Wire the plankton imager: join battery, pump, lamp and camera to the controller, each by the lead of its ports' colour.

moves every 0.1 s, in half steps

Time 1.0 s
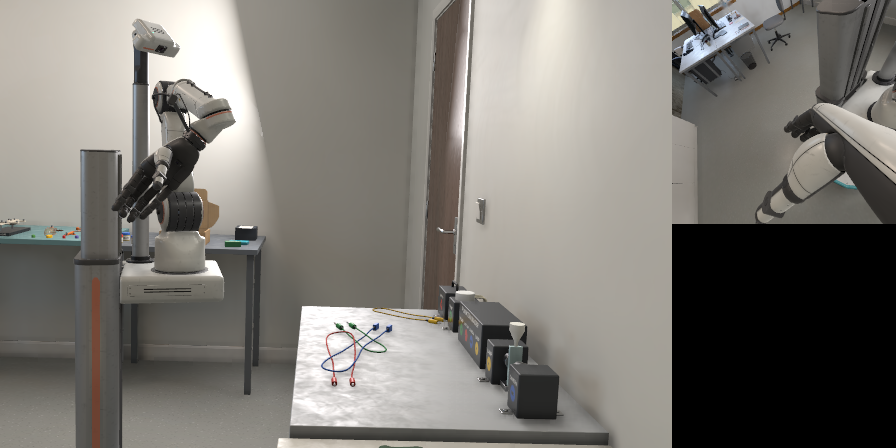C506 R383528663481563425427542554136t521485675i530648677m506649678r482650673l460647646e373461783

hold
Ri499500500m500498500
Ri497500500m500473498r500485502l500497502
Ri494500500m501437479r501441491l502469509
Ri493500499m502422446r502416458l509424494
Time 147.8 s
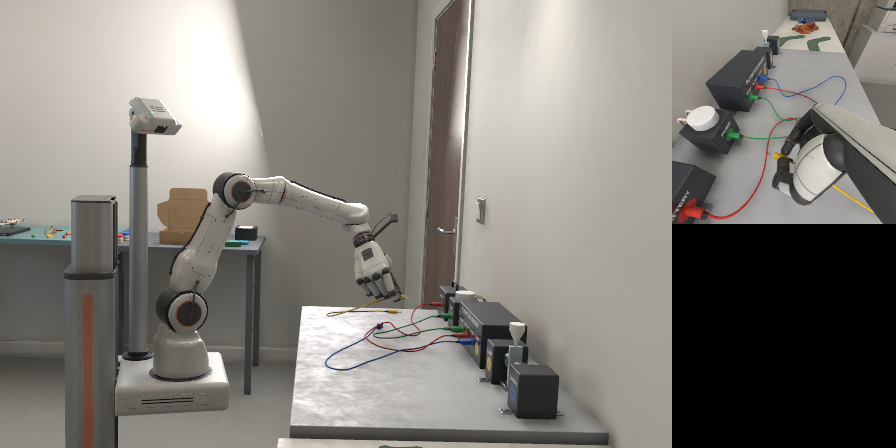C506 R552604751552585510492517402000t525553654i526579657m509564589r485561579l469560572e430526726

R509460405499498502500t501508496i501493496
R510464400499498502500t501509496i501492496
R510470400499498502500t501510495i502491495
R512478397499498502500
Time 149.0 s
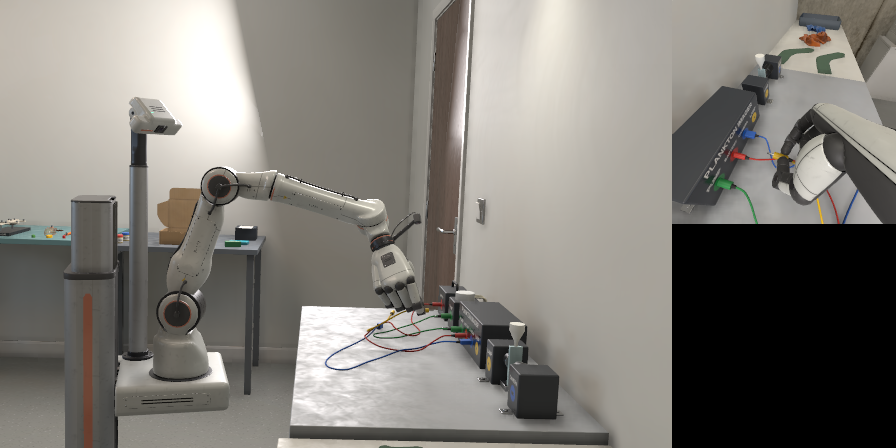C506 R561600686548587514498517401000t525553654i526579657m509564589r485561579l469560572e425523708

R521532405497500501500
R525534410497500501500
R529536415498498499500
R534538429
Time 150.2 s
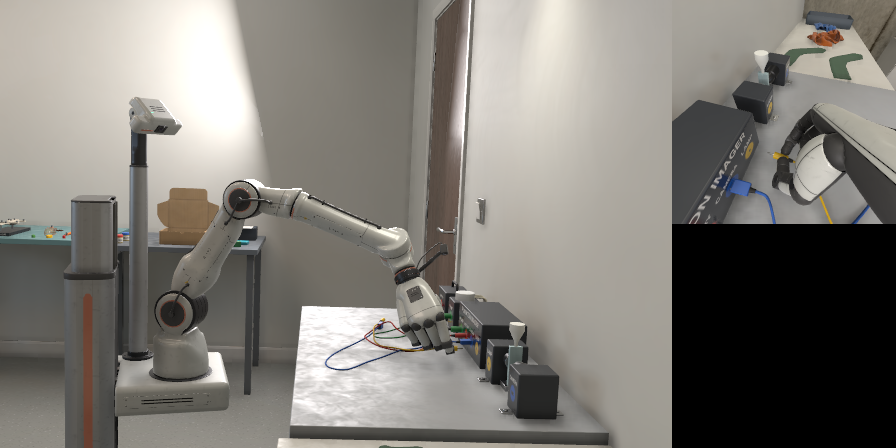C506 R576615658547587513500515401000t525553654i526579656m509564589r485561579l469560572e442531700

hold
hold
R498498503
hold
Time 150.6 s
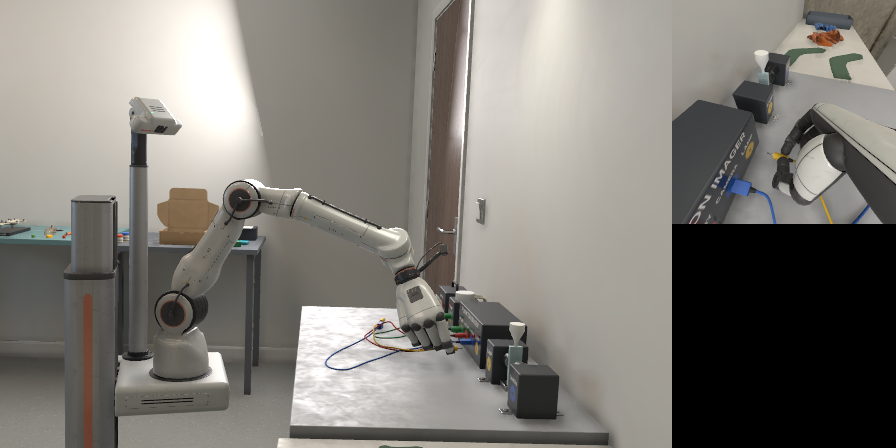C506 R576615659547587513500515401000t525553654i526579657m509564588r486561579l469560572e442531700

hold
hold
R507498500
R519498501501498498500
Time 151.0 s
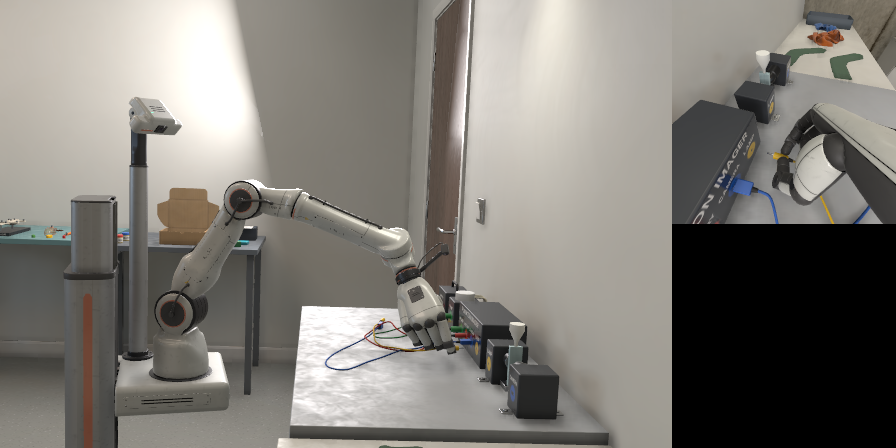C506 R577615659547587514500515401000t525553654i526579657m509564588r486561579l469560572e443531700

R525500503
R525498503501498498500
R519498504
R516498501
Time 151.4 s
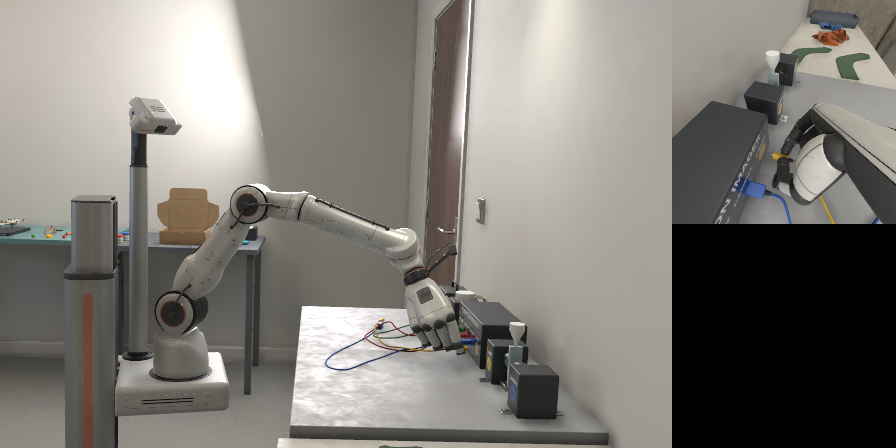C506 R582615659547587515501516401000t525553654i526579657m509564588r486561579l469560572e447533700

R513498502
R512496501
R509498501
R507498500
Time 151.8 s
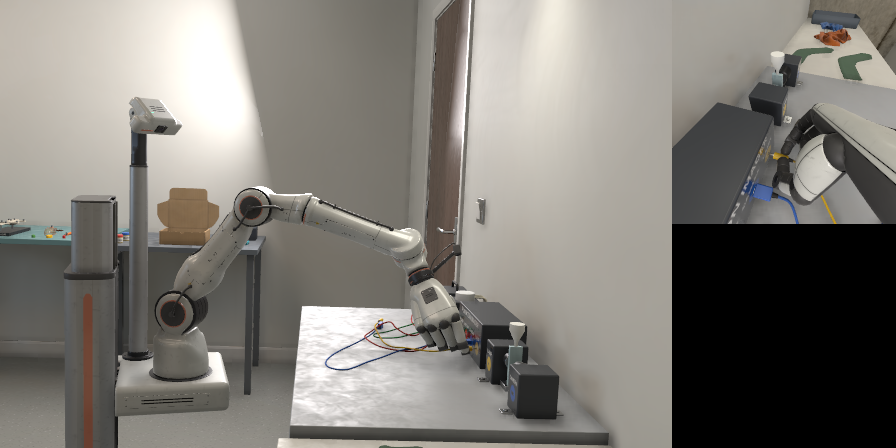C506 R585615659548587515501516401000t524553654i526579657m509564588r486561579l469560572e450535699

hold
hold
hold
Rt502508497i501492496m500499503r500499502l501499502
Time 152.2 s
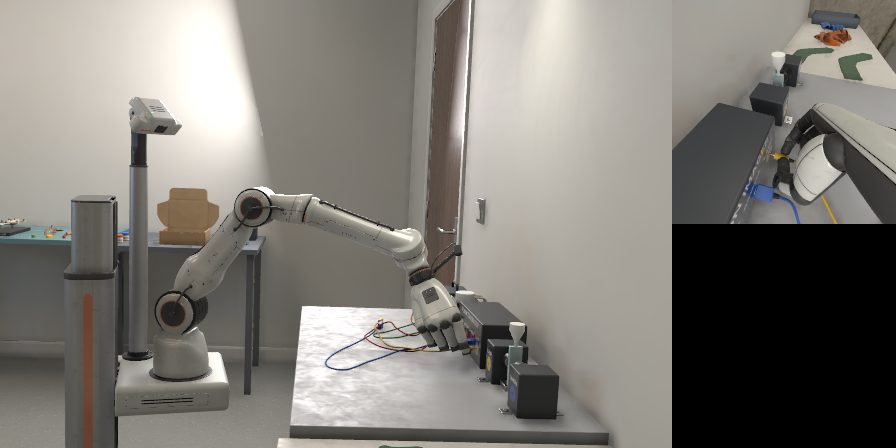C506 R585615659548587515501516401000t524553654i526579657m509564588r486561579l469560572e450535699

R500498500t502513494i502488493
R502498501t503515493i503486492m500500502r500500501l501499501
R504498501t503517491i503484490m500501499r500501499
R504498501t504520489i504481488l500501499
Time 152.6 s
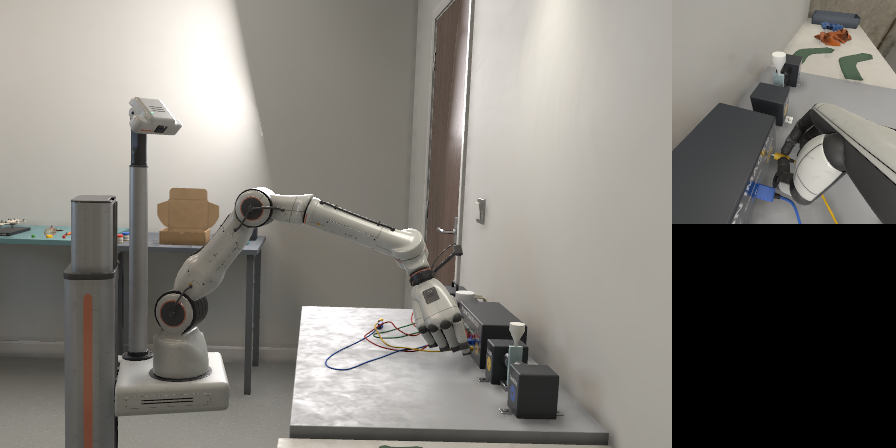C506 R586615659548587515501516401000t524553654i526579656m509564590r486561580l469559573e450536699

R506498502t505523487i505478486
R509498501t505527485i506475483
R510498500t505530482i506473480
R509498501t506532480i507470478
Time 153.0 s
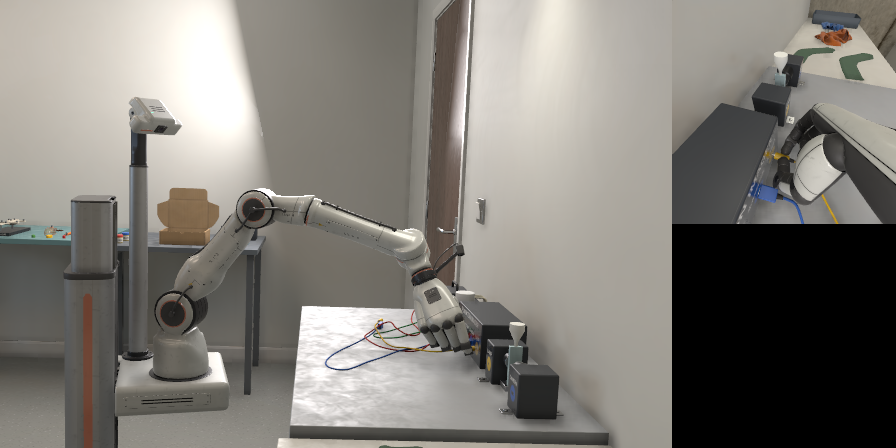C506 R587615660548587515501516401000t524553654i526579657m509564589r486561580l469560572e451536699

R509498501r499500499
R512498501498498499500
R513496502
R516496501
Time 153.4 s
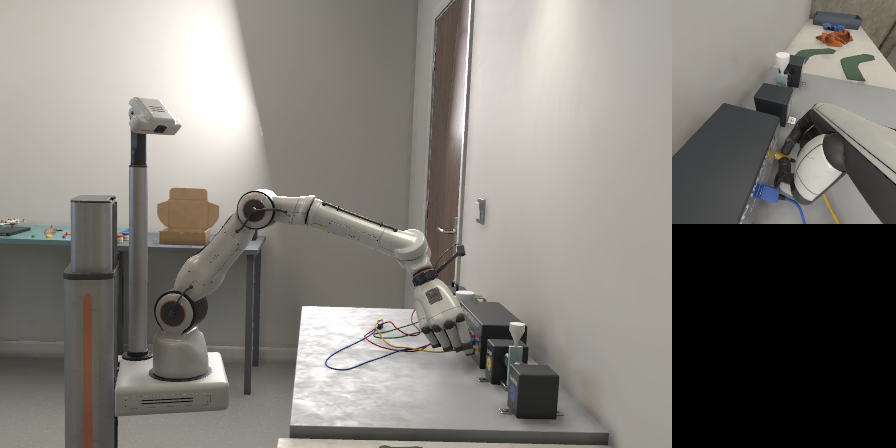C506 R588615660548587515502516401000t522554654i526579657m509564589r485561580l468560572e452537699

R516496501
R513498502
R515498503
hold
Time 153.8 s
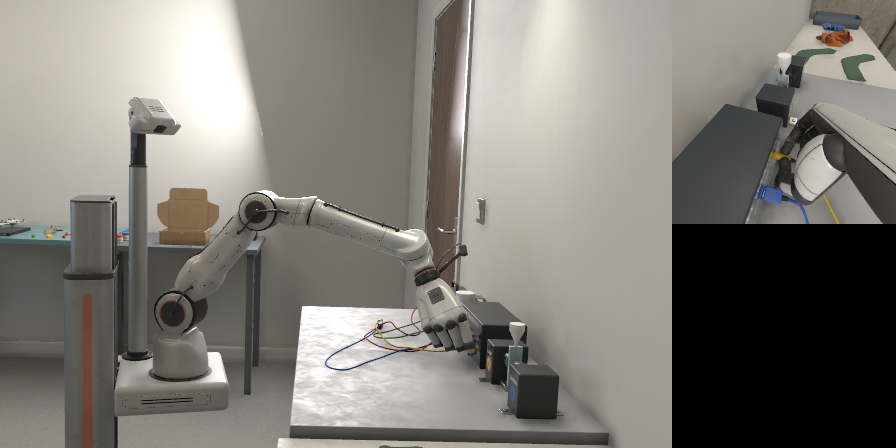C506 R589615660548587514502516401000t522554654i526579657m509564589r485561580l468560572e453538699

hold
R509498501
R506498502
R504498501
hold
R506498502
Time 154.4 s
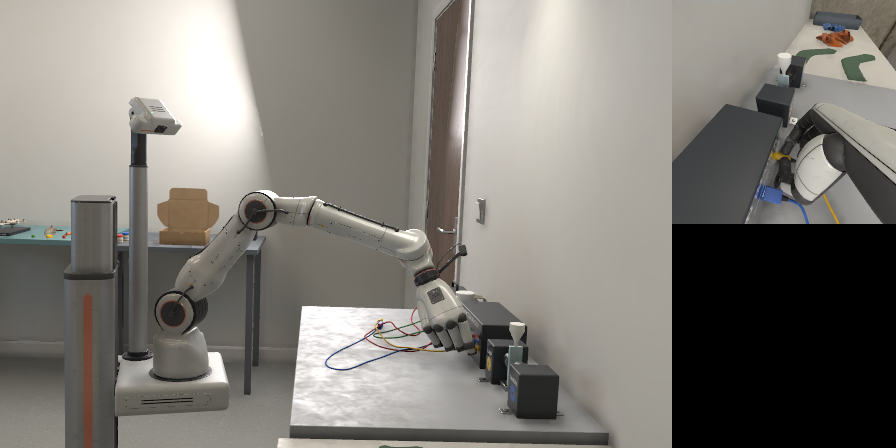C506 R589615660548587515502516401000t522554654i526579657m509564589r485561580l468560572e453537699

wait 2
R502500501
R499500502500500500500t506525485i505476484
Rt502509496i502491496
Rt500499500i499500500
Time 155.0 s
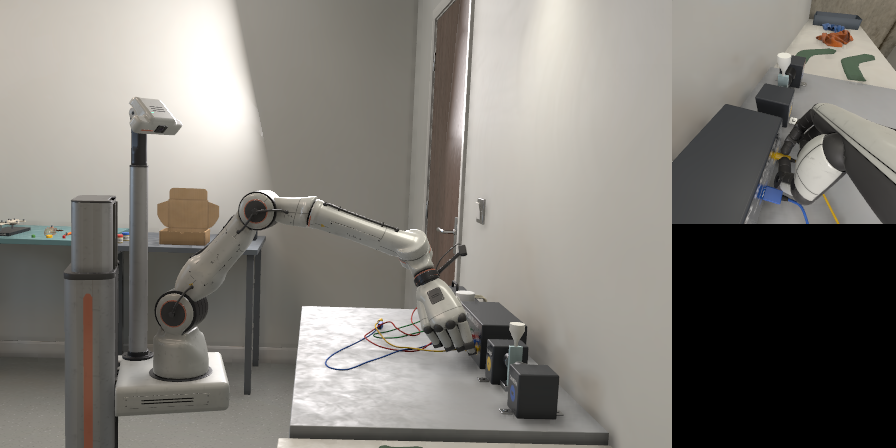C506 R589615660548587514502516401000t522554654i526579657m509564589r485561580l468560572e453537699

R499500502i499501500
Rt499498500i499502500
R499502502t500497500i500503500
Rt500494500i499507500m500499502r500499502l500499502
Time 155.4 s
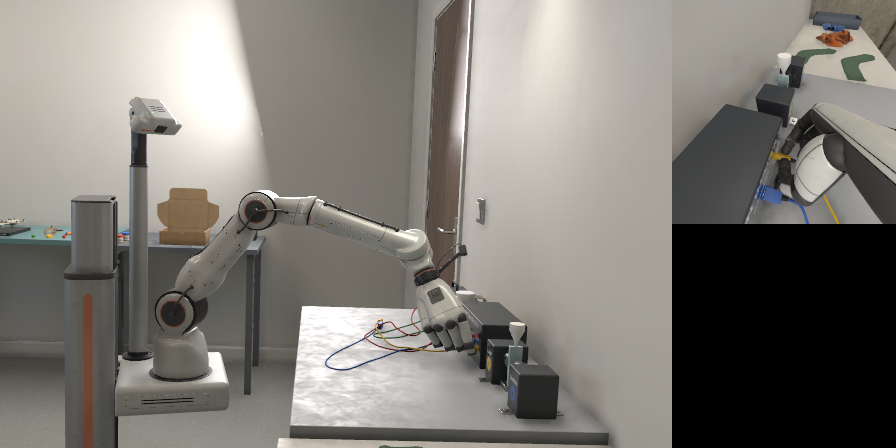C506 R589615660548587514502516401000t522551654i526581657m509564589r485561580l468560572e453537699

Rt502492500i499508500m500499508r500500505l500500504
Rt502496500i499505499m500497511r500498505l501498505
Ri500501500m500498511r501495506l502497508
R496496499m500500503r501496506l501498505
